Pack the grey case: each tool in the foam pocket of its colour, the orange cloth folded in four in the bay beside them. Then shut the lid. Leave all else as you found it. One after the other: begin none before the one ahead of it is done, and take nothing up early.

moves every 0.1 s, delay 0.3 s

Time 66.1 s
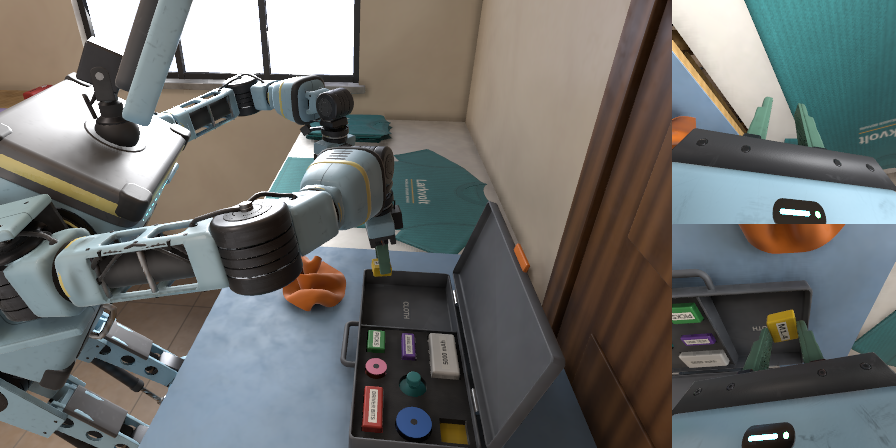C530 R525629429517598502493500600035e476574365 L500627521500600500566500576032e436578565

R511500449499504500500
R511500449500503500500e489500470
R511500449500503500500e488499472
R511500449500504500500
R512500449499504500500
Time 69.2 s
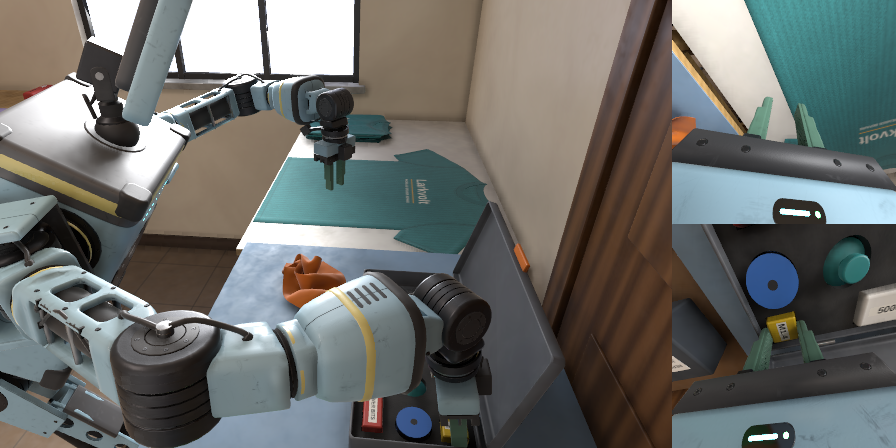C530 R543641349517598498511500599035e461584324 L500627521500600500566500576032e436578565

R499479501500501500500 L495492459501485500500e516491484
R493478507500507501500 L494493455500483500500e518491481
R486483514500513501490 L494495453500482500500e518490479
R482491517500517501500 L494498453500482500500e518492478
R481496517500519502500 L494500452500482499500e519493475
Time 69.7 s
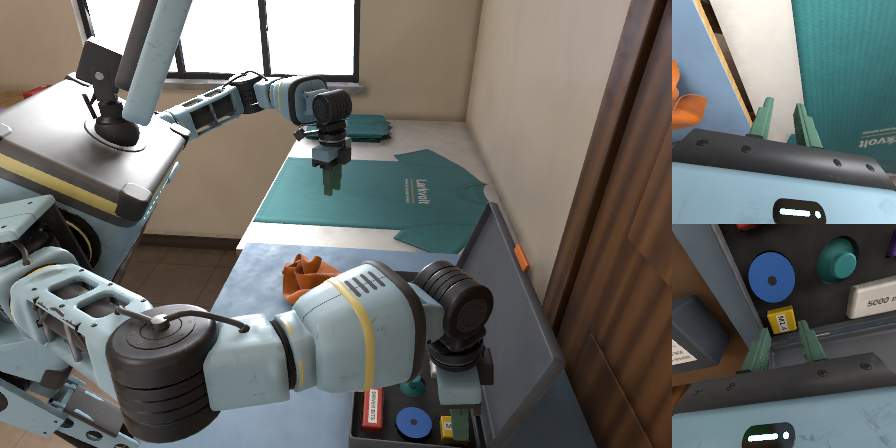C530 R542635349517598498513500599039e461582324 L498624505500600500549500587029e441575560

R481498518500519502500 L494504453500481499500e519495474
R480499519500519502500 L494509454500481500500e519497472
R480499519501519502500 L494513455499483500500e519498469
R480500519501519501500 L494515458500484500500
R481499519501519501500 L496512467500487500500
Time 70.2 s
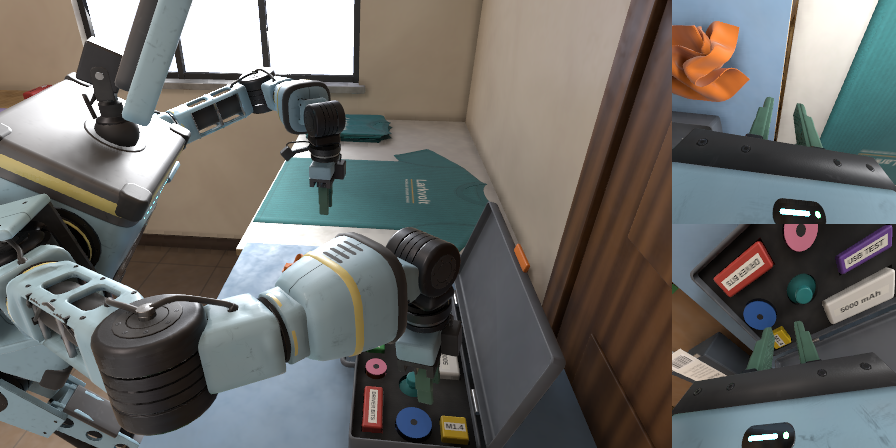C530 R533632359514599493544500590029e460578323 L494625479500600501516499599029e451571547

R481498519501519502500 L497508478499491500500
R481498519501518502500e501492504 L499504490
R480499519501518501500e501494503
R480499520501519501500e502496504 L500500500
R481499519501519501500
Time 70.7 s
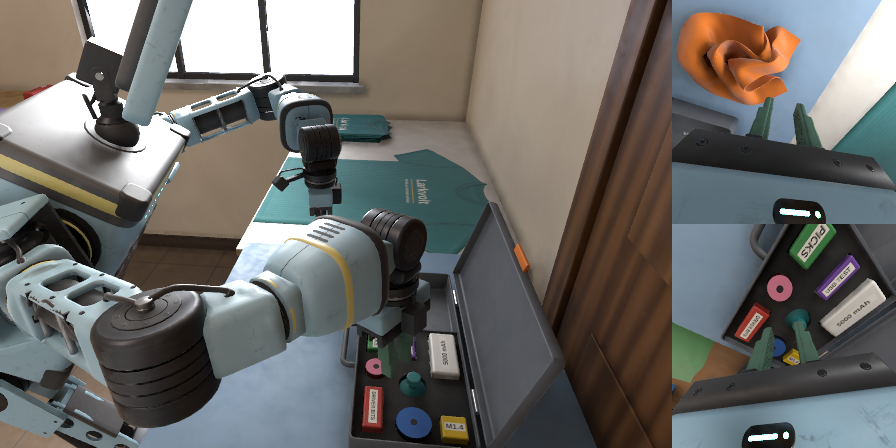C530 R522631369509599491573500569029e460576324 L491631462500600500493500600029e459571533

R481499519501519501500
R481498520501519501500
R480498519501519501500
R481498519501519501500
R481499519501519501500
